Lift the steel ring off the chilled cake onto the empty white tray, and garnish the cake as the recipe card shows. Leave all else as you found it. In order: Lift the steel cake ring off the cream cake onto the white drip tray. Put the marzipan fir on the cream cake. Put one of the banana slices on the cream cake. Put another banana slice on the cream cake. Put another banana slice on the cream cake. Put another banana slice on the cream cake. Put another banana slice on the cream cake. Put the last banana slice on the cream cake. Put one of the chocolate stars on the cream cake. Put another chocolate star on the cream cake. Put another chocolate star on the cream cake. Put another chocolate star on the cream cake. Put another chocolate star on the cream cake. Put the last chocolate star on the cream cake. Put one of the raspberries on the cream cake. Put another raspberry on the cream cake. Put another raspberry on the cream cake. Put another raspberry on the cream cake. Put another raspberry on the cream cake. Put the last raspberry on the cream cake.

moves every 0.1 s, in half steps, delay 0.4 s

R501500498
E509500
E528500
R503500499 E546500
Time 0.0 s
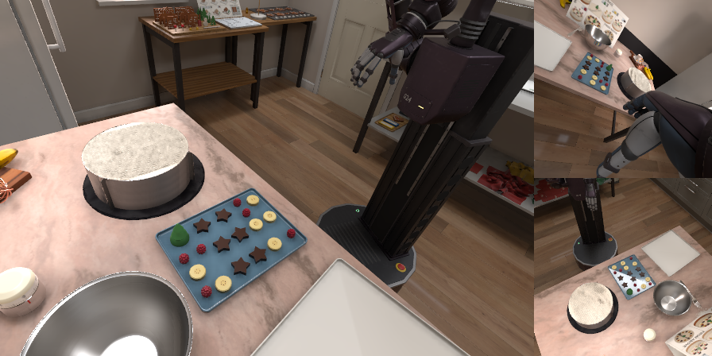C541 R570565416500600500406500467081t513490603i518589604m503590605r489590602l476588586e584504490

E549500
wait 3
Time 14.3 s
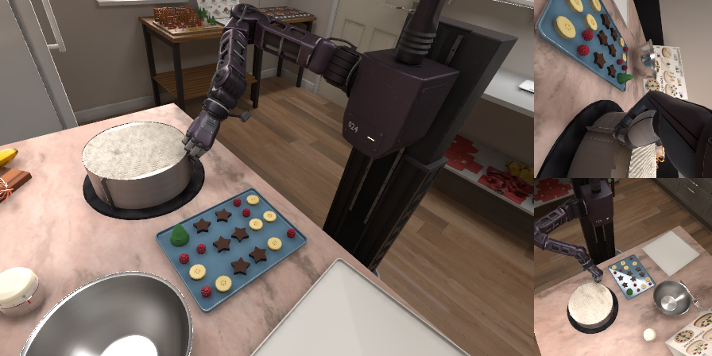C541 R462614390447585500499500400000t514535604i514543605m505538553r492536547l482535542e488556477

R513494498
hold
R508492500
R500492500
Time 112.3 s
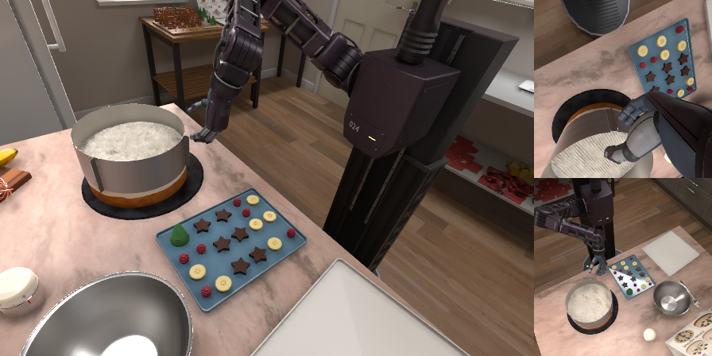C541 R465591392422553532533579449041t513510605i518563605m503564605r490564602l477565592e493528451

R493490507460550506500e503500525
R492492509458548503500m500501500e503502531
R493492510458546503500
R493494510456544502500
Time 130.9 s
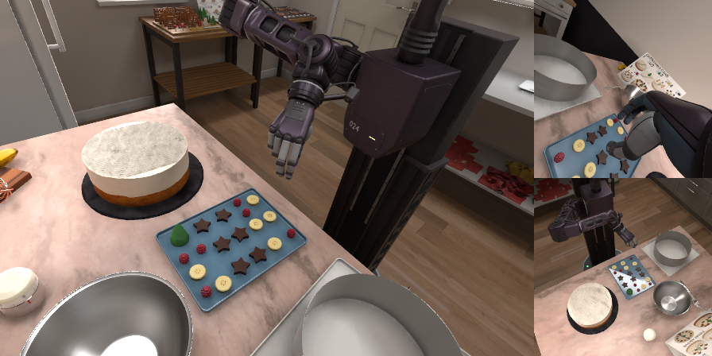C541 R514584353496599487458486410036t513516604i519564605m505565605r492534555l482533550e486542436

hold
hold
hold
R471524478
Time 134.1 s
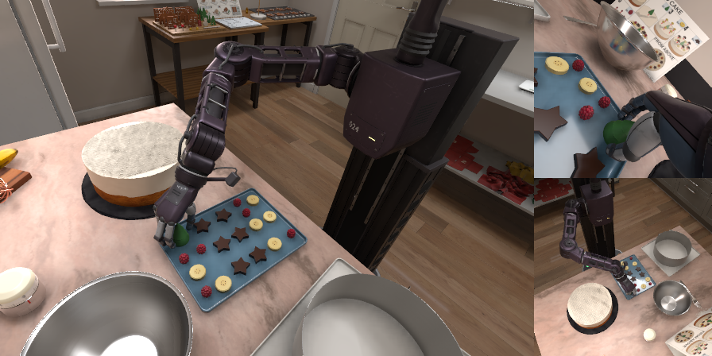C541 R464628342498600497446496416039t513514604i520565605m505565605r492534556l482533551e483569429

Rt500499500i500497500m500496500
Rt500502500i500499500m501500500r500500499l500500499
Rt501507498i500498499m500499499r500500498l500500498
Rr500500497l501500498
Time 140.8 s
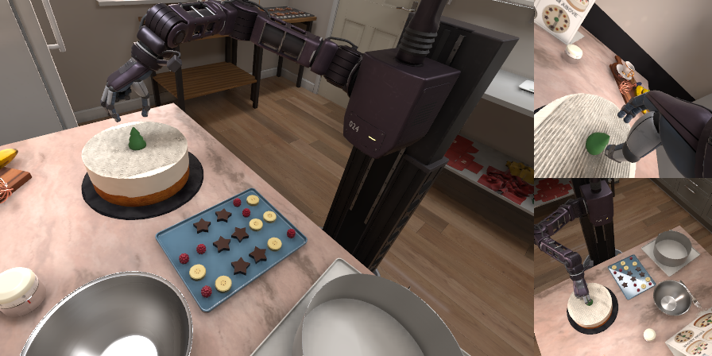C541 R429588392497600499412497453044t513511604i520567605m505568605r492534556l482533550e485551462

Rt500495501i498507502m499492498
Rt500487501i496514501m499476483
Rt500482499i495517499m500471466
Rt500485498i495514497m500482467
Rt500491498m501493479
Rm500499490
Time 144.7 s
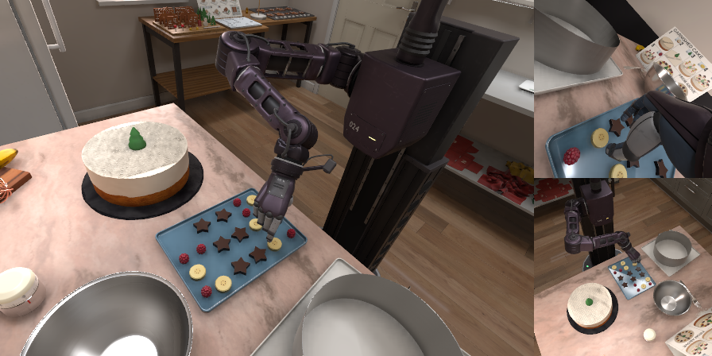C541 R513619342499600497461497408026t513513605i513566605m505537562r492534555l482533550e485560421

R513552498
R507548498
R504532499
R503518500t500505500i500495500
R503508500
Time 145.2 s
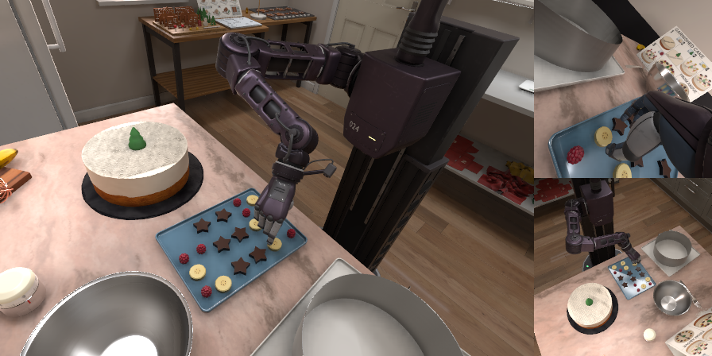C541 R514623342498600496461496408026t513513605i513566605m505537562r492534555l482533550e486562419

Rt500505500i500495500
Rt500505500i500495500
Ri500495500
Rt500501500i500499500
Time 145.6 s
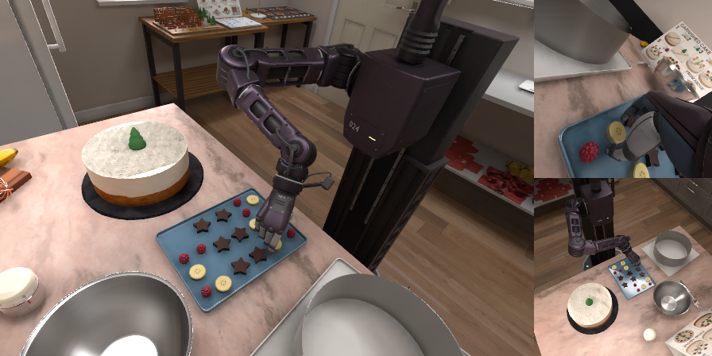C541 R515630342498600497461496408025t513513605i513565605m505537562r492534555l482533550e486568418

Rt500503499i500497499m500500499r500500499l500500499
Rm500500498r500500498l500500498
Rt500504499i500496499
Rm500500498r500501498
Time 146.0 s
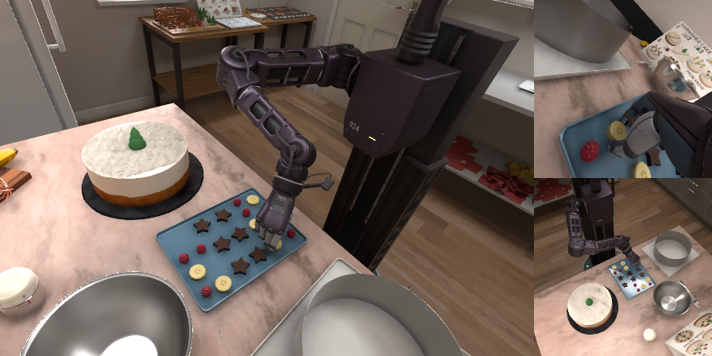C541 R515630342498600497461496408018t513518605i513560606m505537562r492534555l482533550e486568418

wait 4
R503498500
hold
hold
hold
R503484500
R500464503500502500500
R486430512500510500500e499448516
R468408525501518499500e496434533
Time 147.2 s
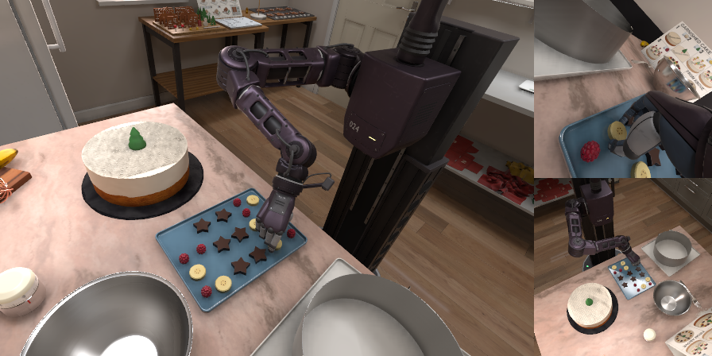C541 R515630342498600497461496408016t513519604i513559605m505537560r492534553l482533548e486568418

R441408540501522499500e490434562
R420424556500522500500e487452585
R406434565500522500500e489462598
R408436566500522500500e496468593
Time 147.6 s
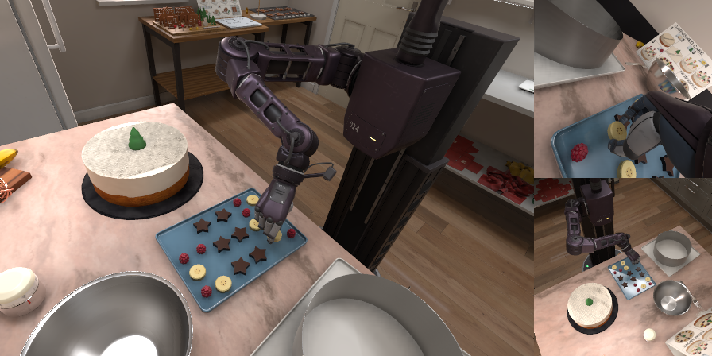C541 R513621343498600497457496410016t513519604i513559605m505537560r492534553l482533548e486563419

R408438564501522501500e500472589
R408440564501522501500e505476581
R405444566501524501500
R402452569500526500500
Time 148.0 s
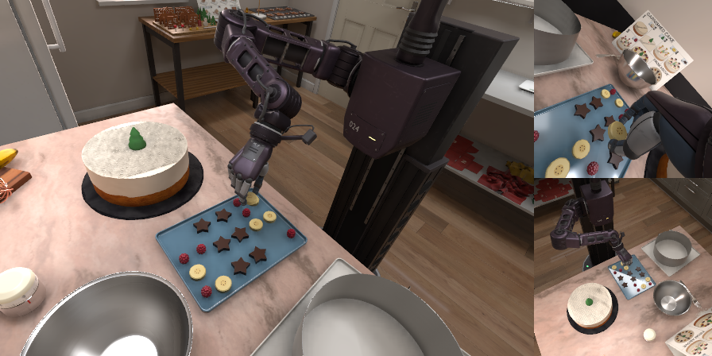C541 R499607353498600497445496416016t513519604i513559605m505537560r492534553l482533548e483552435

R399464569500526500500
R395474571501528501500
R394484572501528501500
R395492574501530501500e508508541
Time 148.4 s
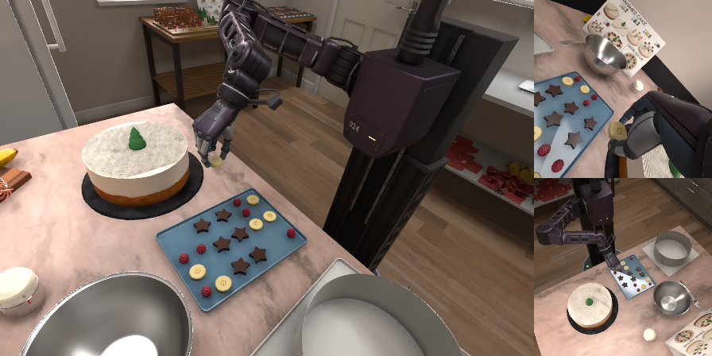C541 R477594368498600497431496428016t513519604i513558605m505537560r492534553l482533548e484548452

R395498574500530500500e506508531
R395498574501530501500e505508524
R394500572501530501500e503512517
R395500571500528503500e499510504
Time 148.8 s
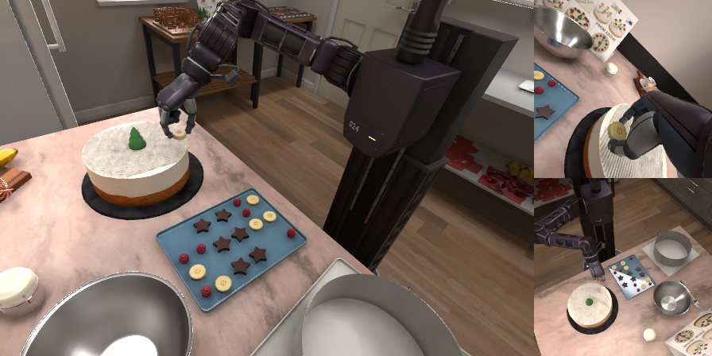C541 R455590382498600498419497442016t513519604i513558605m505537560r492534553l482533548e485549463

R394500572500530503500e497510497
R399498569501528501500e496506487
R437498545501518501500
R476498516
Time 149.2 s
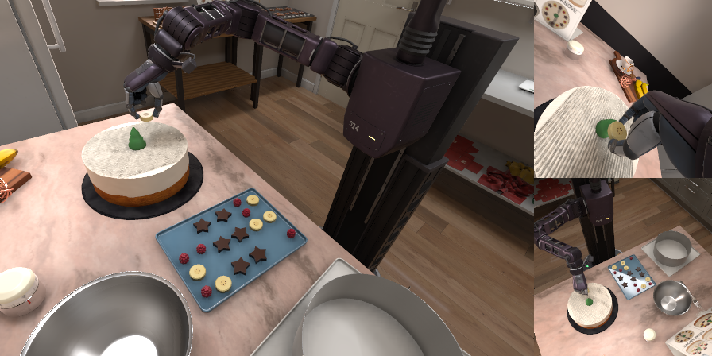C541 R434590397497600499409497460016t513519604i513558605m505537560r492535553l482533548e486551468

hold
hold
hold
hold
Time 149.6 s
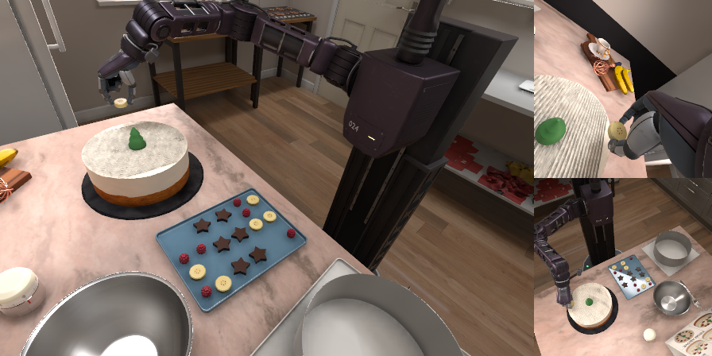C541 R417590409497600499403497474016t513519604i513558605m505537560r492535553l482533548e485552466

hold
R503498497
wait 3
R504526501
R506554503497500500500
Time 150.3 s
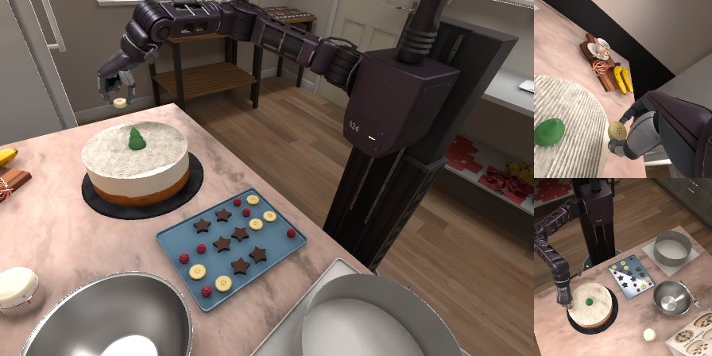C541 R417590408496600500403497474016t513519604i513558605m505537560r492535553l482533548e485552466

R504572501
R503570500
R503554500
R504534499i500498500
R504514499t500501500i500499500
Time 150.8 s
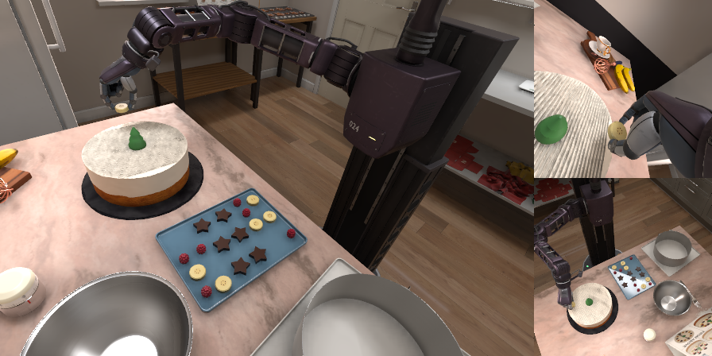C541 R417595408497600499403496474016t513519604i513558605m505537560r492535553l482533548e485555467

Rt500499500i500501500
Rt500496500i500503500
Rt500495500i500505500
hold
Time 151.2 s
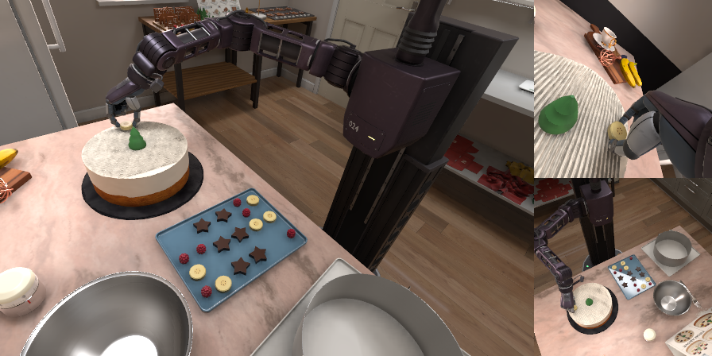C541 R417606408497600498403496474016t513519604i513559605m505537560r492535553l482533548e484559468

Ri500503500m500500501r500500501l500500501
Rm500500502r500500502
Ri500501500m500500502l500500501
Rl501500501
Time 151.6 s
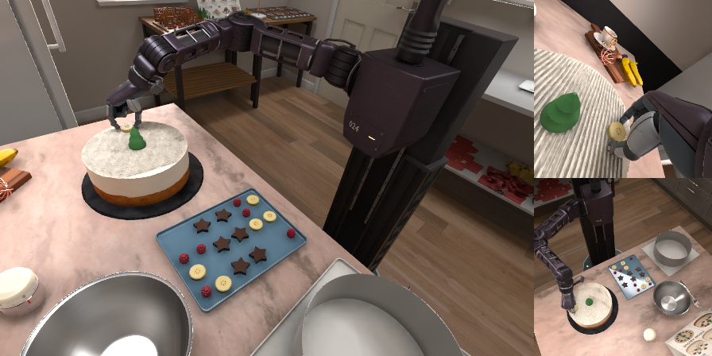C541 R417607408497600498403496474021t512516604i513562605m505537560r492535553l482533548e484560468

Rm500500501r500499501
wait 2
R503494500
R503478500
R504456499
R515428490500496500500e504468499
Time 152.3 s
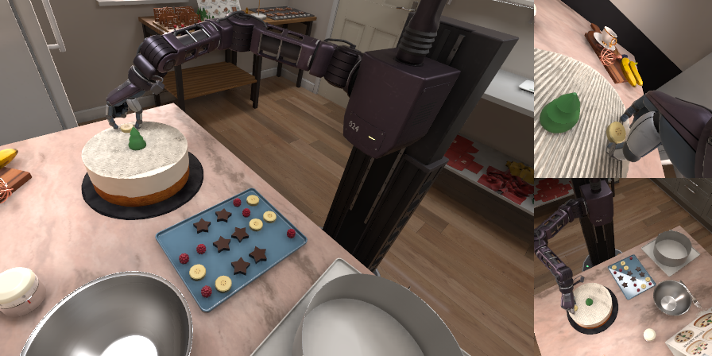C541 R417607408497600498403496474025t512514604i513565605m505537562r492534555l482533550e484560468

R532414478500488500500e507460501
R566436458501476501500e509468508
R594472441503466500500
R608494432501460499500
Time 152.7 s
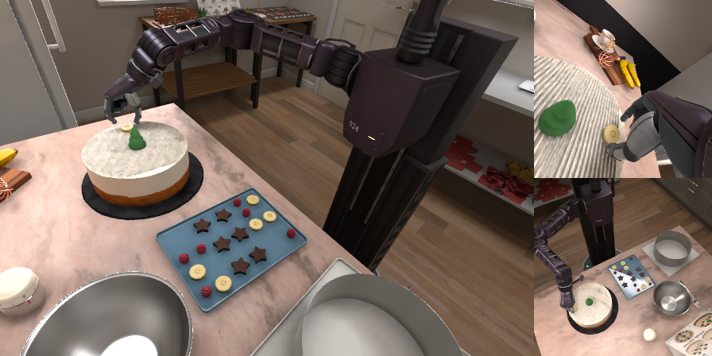C541 R417601408497600498403496474025t512514604i513565605m505537562r492534555l482533550e485558468

R614498429500458500500
R614500429500458500500
R615502428500458497500e498490487
R615504428500458497500e495490479
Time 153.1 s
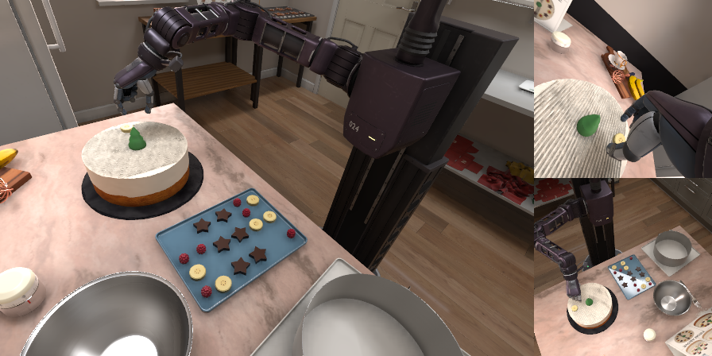C541 R431591399496600499410496457025t512514604i513565605m505537562r492534555l482533550e486552470

R612508428500458500500e494490472
R611520429500458500500e491496463
R608536432501458499500t500499500i500501500
R602552435500462497500
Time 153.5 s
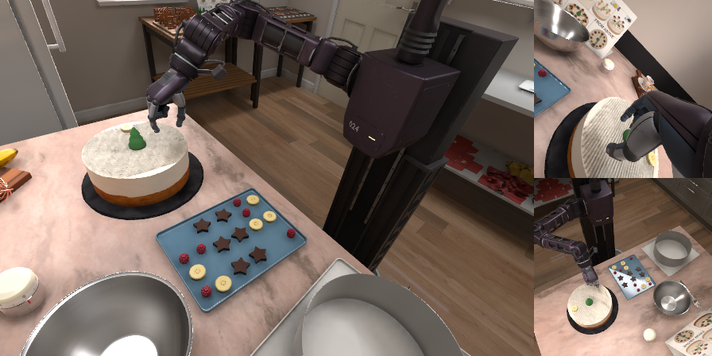C541 R453591385497600498425497433025t512514604i513565605m505537562r492534555l482533550e486551469

R597564438499464499500
R592574439499464499500
R590578442500466500500e488534435
R590580442500466500500e490538429
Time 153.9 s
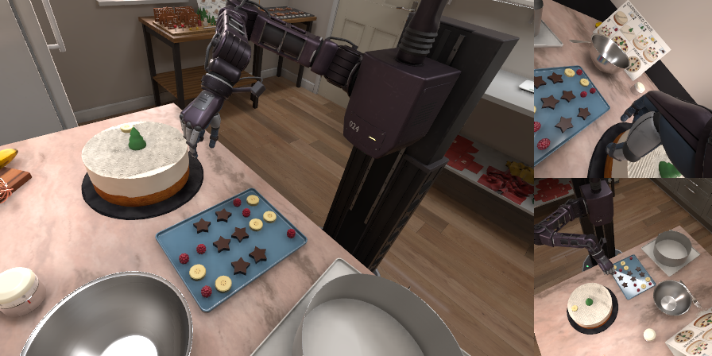C541 R475596372498600498447497415025t512513604i513565605m505537562r492534555l482533550e485550462

R584574448500470500500e495540431
R557550467499480499500e498530456
R524520487
hold
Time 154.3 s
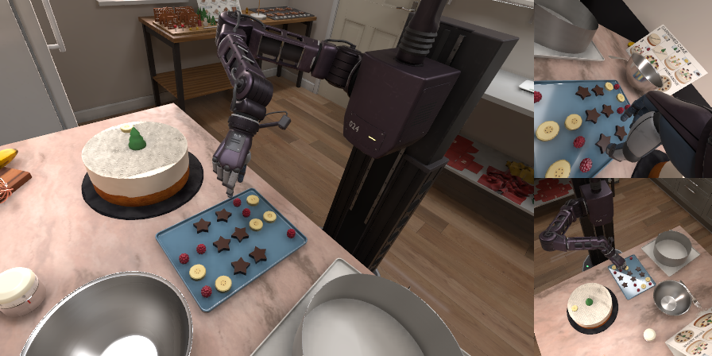C541 R493611360498600497469497405026t512513604i512566605m505537562r492534555l482533550e482556450

R501498501500500500500
hold
R506510497
R513530498
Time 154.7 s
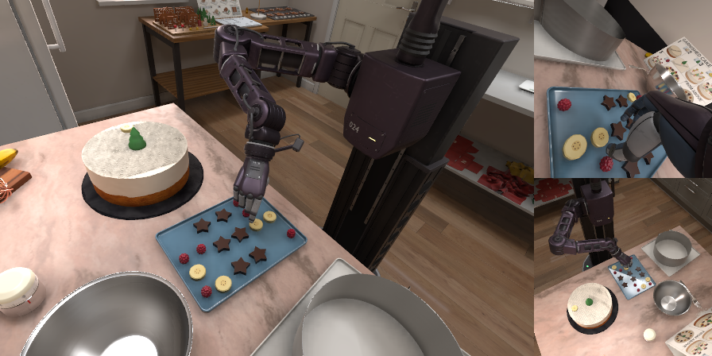C541 R502619354499600497480497402026t512513604i513566605m505537562r492534555l482533550e481562440

R514544500500498500500
R511548500
R507540498
R504526499
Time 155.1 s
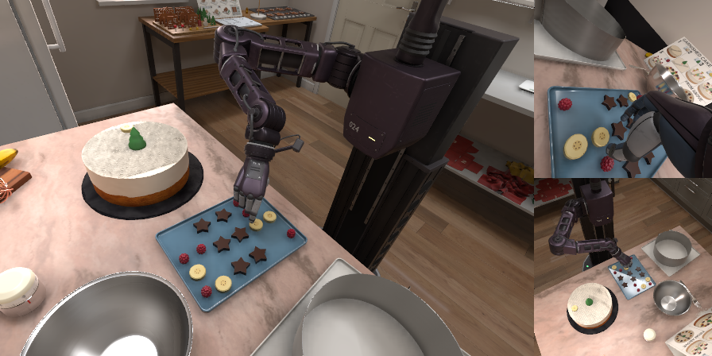C541 R503620354499600497480497402026t512513604i512566605m505537562r492534555l482533550e481562440

R503512500t500505500i500495500
hold
Rt500505500i500495500
R501500499t500504500i500495500
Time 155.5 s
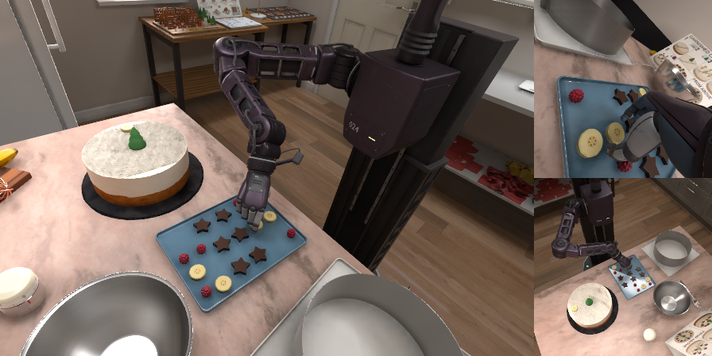C541 R504629354500600497481497402026t512513604i512566605m505537562r492534555l482533550e481569439

Rt500504500i500495500
Rt500499500i500499500
Rt500502499i500498499m500500499r500500499
Rm500500498l500500499
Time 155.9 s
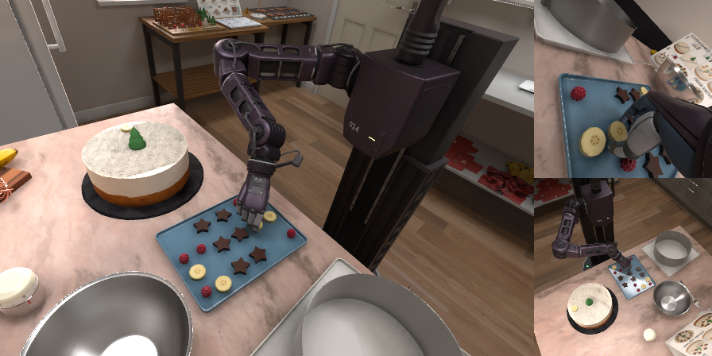C541 R504630355500600497481497402018t513518604i513560605m505537562r492534555l482533550e481570439

Rt500504500i500497500r500501498l500500498
Rm500500498
hold
Rr500500499
Ri501497499
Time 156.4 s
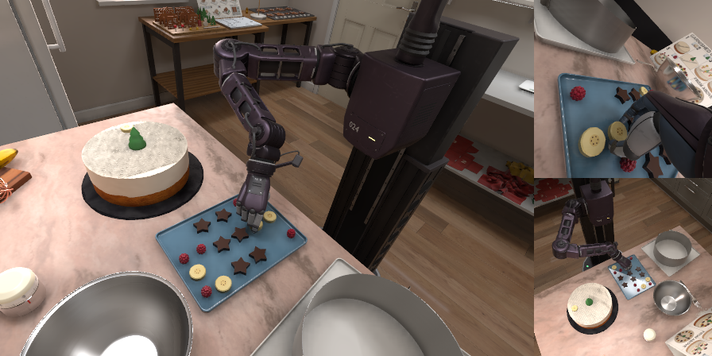C541 R504630354500600497481497402017t512518604i513559605m505537561r492534554l482533549e481570439

hold
hold
hold
R501500501
hold
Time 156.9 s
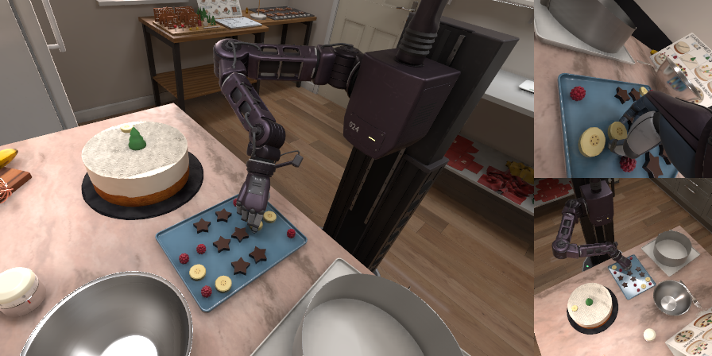C541 R504630354500600497481497402016t512519605i513559605m505537559r492534553l482533548e481570439

hold
hold
R503484500500502500500
R500464500500504500500
R487430504499510501500
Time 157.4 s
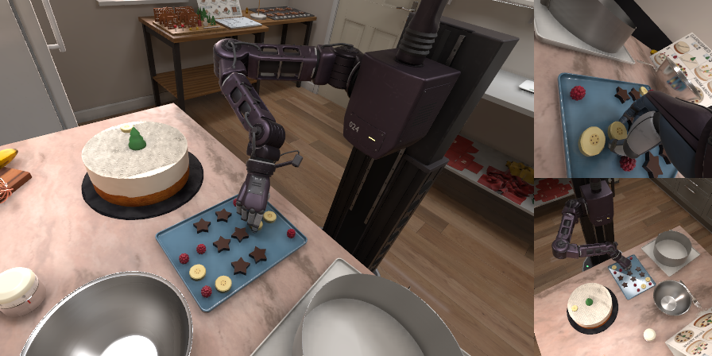C541 R504630355500600497481497402016t512519605i513559605m505537559r492534553l482533548e481570439

R470404510499516501500e503432525
R442398522500520500500
R420410531500520500500
R406420537500522500500
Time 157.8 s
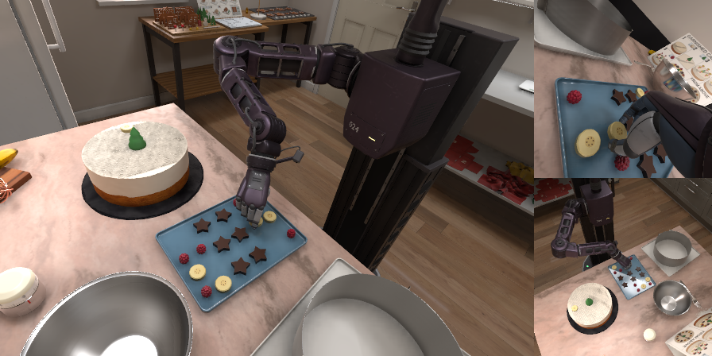C541 R504626355500600497480497402016t512519605i513559605m505537559r492534553l482533548e481568439

R403424537500522500500
R402430535501522501500
R396434538501524501500t501503499
R390450541501526501500e508484530
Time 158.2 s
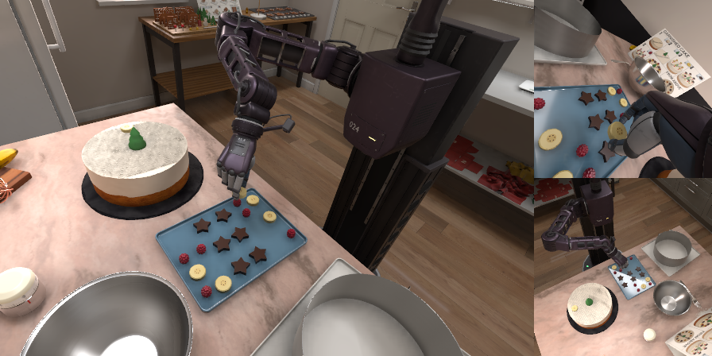C541 R491607360499600496467496406016t512519605i513559605m505537559r492534553l482533548e482556447

R386462543500528500500e506490523
R383478543500530500500e502500513
R382490544500532500500e499508504
R380498546501532501500e499508499
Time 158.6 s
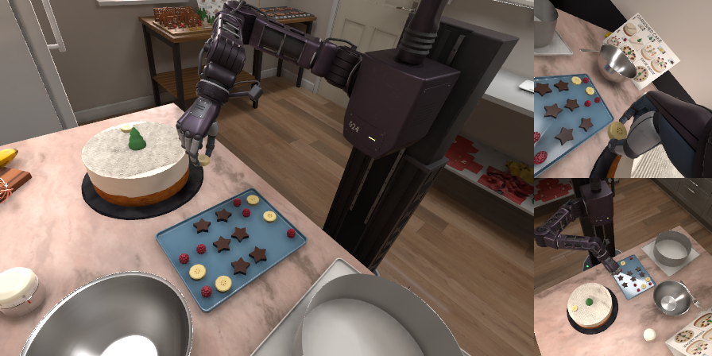C541 R470593367498600497452496412016t513520604i513559605m505537559r492534553l482533548e483551456

R380500546500532503500e496508487
R382500544500532503500e493508473
R380498543500532503500
R382500541501530501500
